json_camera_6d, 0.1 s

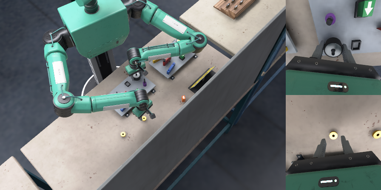R 5 115 1643, 7 48 88, -67 67 -31, 43. L -38 -114 1775, 5 47 88, -87 46 -20, 49. Camera 2420, -6 -48 -88
{"right": {"position": [0.005, 0.115, 1.643], "rotation": [0.735, 0.570, -0.367, -0.675, 0.669, -0.311], "gripper": 0.043}, "left": {"position": [-0.038, -0.114, 1.775], "rotation": [0.497, 0.755, -0.428, -0.866, 0.459, -0.198], "gripper": 0.049}}

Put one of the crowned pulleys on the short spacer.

{"right": {"position": [0.005, 0.118, 1.650], "rotation": [0.729, 0.576, -0.369, -0.681, 0.664, -0.308], "gripper": 0.043}, "left": {"position": [-0.038, -0.113, 1.775], "rotation": [0.498, 0.755, -0.427, -0.866, 0.458, -0.199], "gripper": 0.059}}
